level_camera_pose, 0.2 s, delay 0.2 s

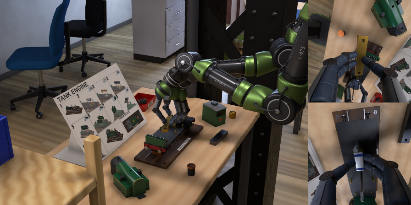R 76 810 1583, 0 100 1, 88 0 -48, 17, tips 0 -17 144, 12 16 146, -12 17 146. L 38 714 1378, 0 100 0, -98 0 20, 9, tips 0 13 144, 12 -13 146, -12 -13 146. Base. Camera 1756, -1 42 91, 100 2 0
R519703646500600501588500452017t500500500i500500500m500500500 L509678595500600500402500520009t500500500i500500500m500500500 B500500500

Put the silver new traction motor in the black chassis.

R519704645500600501588500452002t500512495i500488496m500487495 L509678595500600500402500520000t500489495i500506497m500506497
